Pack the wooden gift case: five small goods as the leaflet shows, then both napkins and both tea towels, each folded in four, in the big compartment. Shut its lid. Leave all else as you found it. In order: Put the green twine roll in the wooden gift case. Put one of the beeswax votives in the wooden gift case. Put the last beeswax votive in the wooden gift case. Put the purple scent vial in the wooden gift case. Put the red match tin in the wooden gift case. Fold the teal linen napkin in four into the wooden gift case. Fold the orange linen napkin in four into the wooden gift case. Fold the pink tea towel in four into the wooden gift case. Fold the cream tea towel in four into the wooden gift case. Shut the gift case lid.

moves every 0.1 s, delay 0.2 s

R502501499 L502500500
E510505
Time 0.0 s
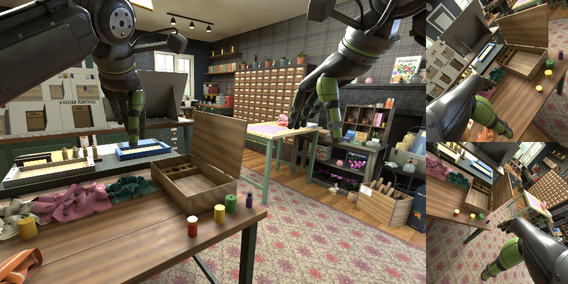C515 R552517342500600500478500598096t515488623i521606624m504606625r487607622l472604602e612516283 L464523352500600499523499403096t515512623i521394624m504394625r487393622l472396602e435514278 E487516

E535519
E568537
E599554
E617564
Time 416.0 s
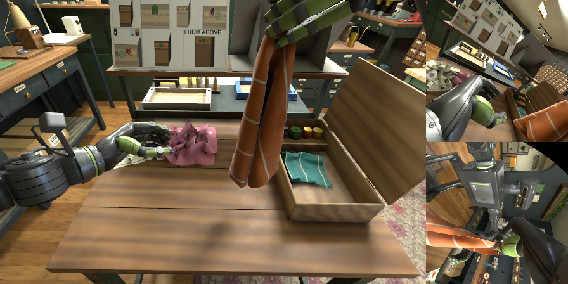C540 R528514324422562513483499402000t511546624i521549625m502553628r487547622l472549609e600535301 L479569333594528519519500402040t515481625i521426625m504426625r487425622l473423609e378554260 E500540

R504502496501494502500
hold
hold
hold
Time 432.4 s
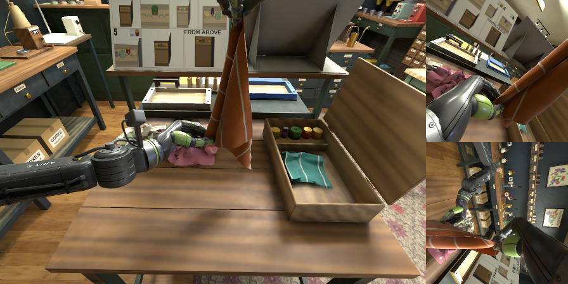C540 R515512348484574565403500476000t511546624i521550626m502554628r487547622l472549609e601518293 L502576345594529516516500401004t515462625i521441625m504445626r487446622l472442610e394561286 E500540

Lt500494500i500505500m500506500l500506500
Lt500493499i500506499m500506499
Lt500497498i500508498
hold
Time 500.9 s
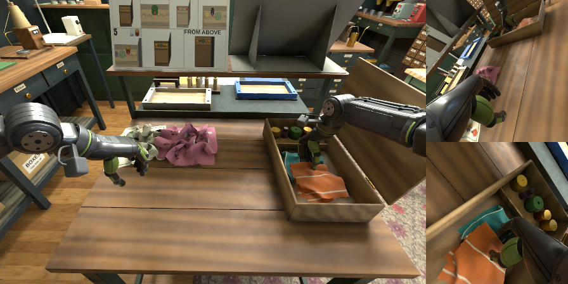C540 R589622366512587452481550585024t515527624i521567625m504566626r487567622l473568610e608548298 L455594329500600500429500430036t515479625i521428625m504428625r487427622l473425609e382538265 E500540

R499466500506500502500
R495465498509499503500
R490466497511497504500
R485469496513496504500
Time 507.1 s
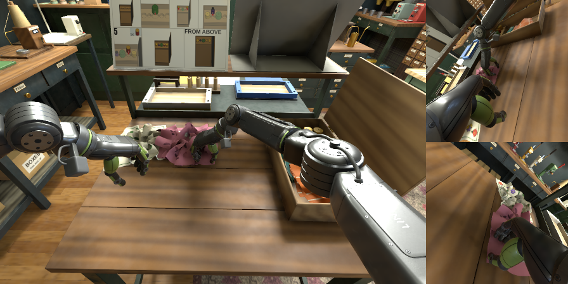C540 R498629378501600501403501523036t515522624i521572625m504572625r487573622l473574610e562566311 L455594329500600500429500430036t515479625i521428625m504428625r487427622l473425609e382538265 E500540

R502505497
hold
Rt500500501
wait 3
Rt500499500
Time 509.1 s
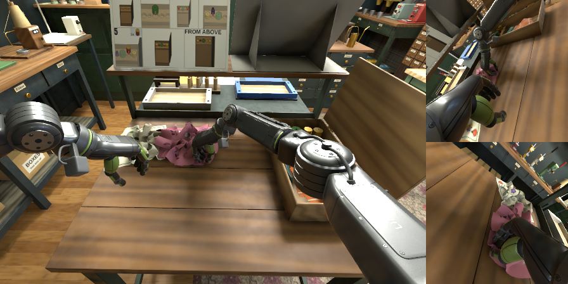C540 R497629379502600500403502524008t515535625i521560625m504556626r487553622l472557610e558566311 L455594329500600500429500430036t515479625i521428625m504428625r487427622l473425609e382537265 E500540

Rt500506500i500495500m500494500l501495499
Rt500502499i500495500m500496499
R502505497i500494500m500499499
Ri500494499
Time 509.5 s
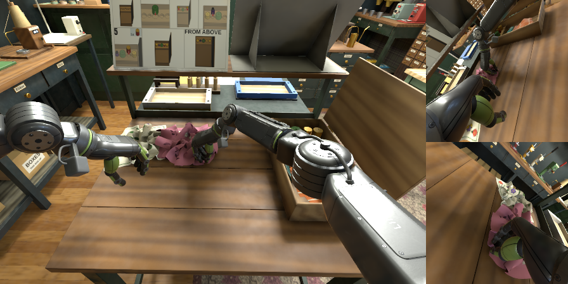C540 R497629379502600501403502523002t514536626i521555626m504552627r487547621l472549609e558566312 L455594329500600500429500430036t515479625i521428625m504428625r487427622l473425609e382538266 E500540

Rt501504499i500494499m500498499
Rt502515496i499493497m500495498
Rt503526490i499488494m501492496
Rt504534485i498485493m501490495
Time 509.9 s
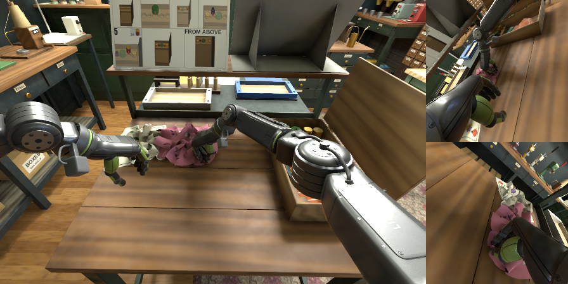C540 R496629379502600500403502523001t515535625i521551626m504551626r487547621l473549609e557566311 L455594329500600500429500430036t515479625i521428625m504428625r487427622l473425609e382537265 E500540

Ri499486493m501489495
Rt504534485
hold
Ri501486494
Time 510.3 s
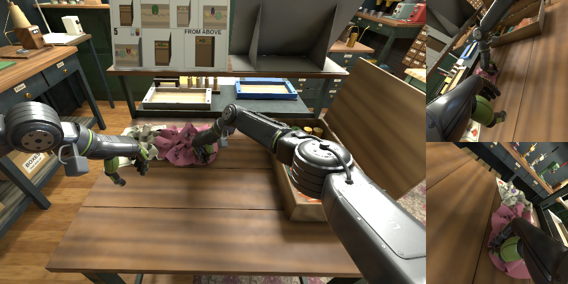C540 R497629379502600500403502523000t514536625i520548625m503551626r487547621l473549609e557566311 L455594329500600500429500430036t515479625i521428625m504428625r487427622l473425609e382537266 E500540

hold
Ri501486493
Rt504534484m502490495
Ri498484493
hold
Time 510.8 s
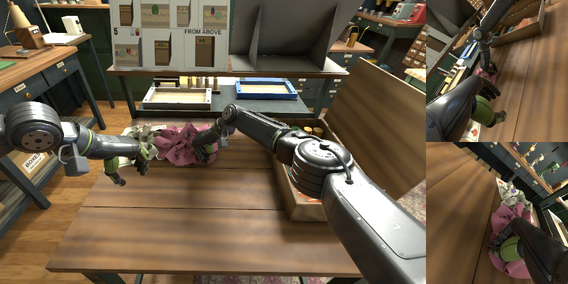C540 R497629379502600500403502523000t515537625i521549625m503550626r487547621l473549609e557566311 L455594329500600500429500430036t515479625i521428625m504428625r487427622l473425609e382538265 E500540

R501505496
hold
hold
hold
hold
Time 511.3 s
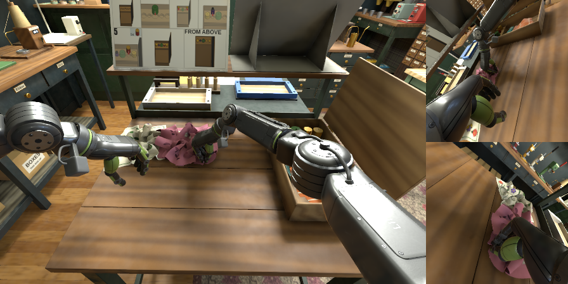C540 R497629379502600501403502523000t516538625i520551626m505550626r487547621l473549609e557566311 L455594329500600500429500430036t515479625i521428625m504428625r487427622l473425609e382538265 E500540

R505499494500500501500
R509493491500501501500
R516488487500503501500m500489494
R521486482500504502500
R526490478500505502500
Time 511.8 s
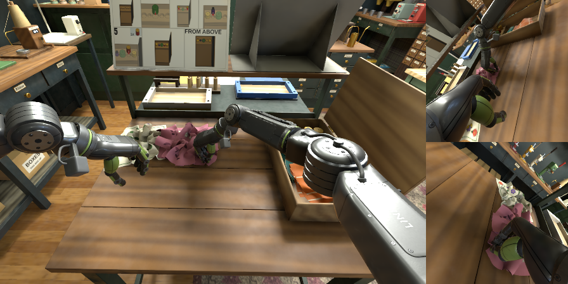C540 R499627377502600501403501525000t516539625i520551626m505550626r487547621l473549609e563565311 L455594329500600500429500430036t515479625i521428625m504428625r487427622l473425609e382538265 E500540

R527496475499506501500
R526500475499506500500e532483492
R525500475500506500500
R526500475500506500500
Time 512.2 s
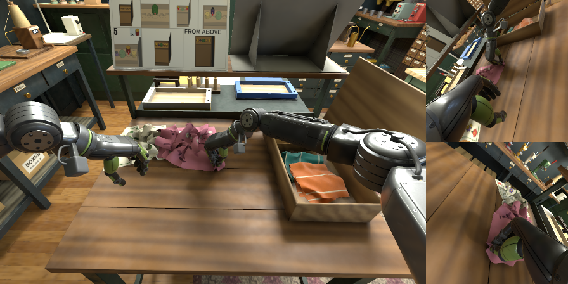C540 R509624368500600500405500532000t516539625i520551626m503546624r487546621l473549609e584560309 L455594329500600500429500430036t515479625i521428625m504428625r487427622l473425609e382538265 E500540

R526500475499506500500
R526500476499506500500
R525500475500506500500
R524500474500506501500e518482488
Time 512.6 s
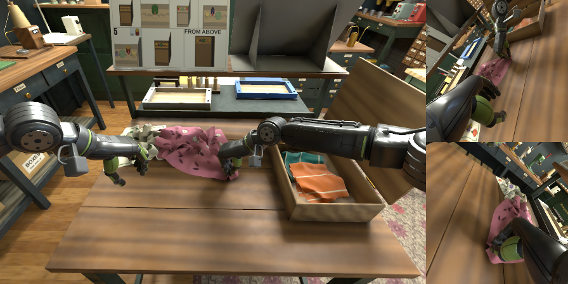C540 R520623357500600500409500541000t516539625i520551626m503546624r487546621l473549609e599554304 L455594329500600500429500430036t515479625i521428625m504428625r487427622l473425609e382538265 E500540

R522500472499505501500e516483488
R520501471499505500500e515487488
R518501470500505500500
R516502468500504500500
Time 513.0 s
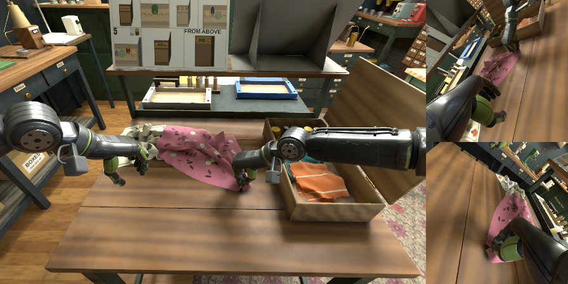C540 R529623346500600500412500548000t516539625i520551626m503546624r487546621l473549609e610548296 L455594329500600500429500430036t515479625i521428625m504428625r487427622l473425609e382538265 E500540

R514502468500504500500
R513502467499505500500
R512502468499505500500
R510502474500504500500m502494497
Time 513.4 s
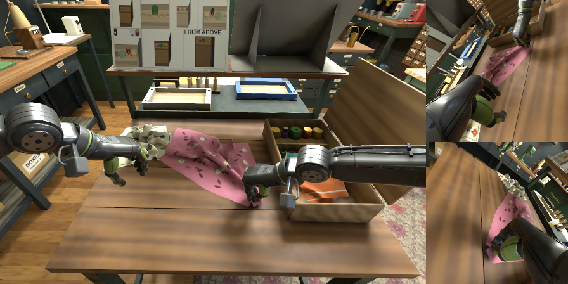C540 R535623333500600501416499554000t516539625i520551626m503546624r487547621l473549609e619546288 L455594329500600500429500430036t515479625i521428625m504428625r487427622l473425609e382538265 E500540

R507502481
R504502490
hold
R501501499499500500500
